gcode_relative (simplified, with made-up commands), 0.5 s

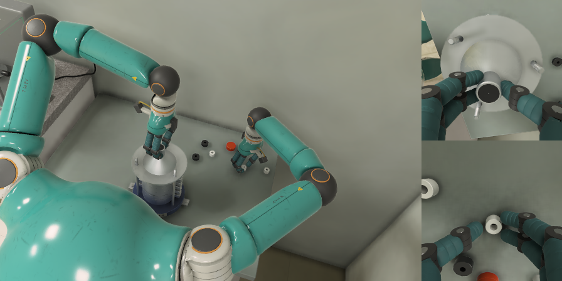R 572 -219 20, 1 0 -100, -79 62 -1, 19, tips 0 -19 144, 12 18 145, -12 17 145. L 351 3 228, -3 1 -100, 99 -16 -3, 16, tips 0 16 145, 12 -17 146, -12 -17 146. Base. Camera -238 -270 999, 65 15 -74, 35 -93 12

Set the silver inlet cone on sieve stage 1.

T1 G91 G1 X0.0 Y-0.1 Z-1.1 A0.0 B0.0 C0.0 S21.0
T1 M100 (thumb) 0.0 4.3 -0.1
T1 M100 (index) 0.0 -4.4 -0.1
T1 M100 (middle) 0.0 -4.8 0.4
T2 G91 G1 X0.1 Y0.0 Z-4.1 A0.0 B0.0 C0.0 S3.7
T2 M100 (thumb) 0.0 29.7 15.9
T2 M100 (index) 0.0 -22.8 10.0
T2 M100 (middle) 0.0 -27.0 12.0
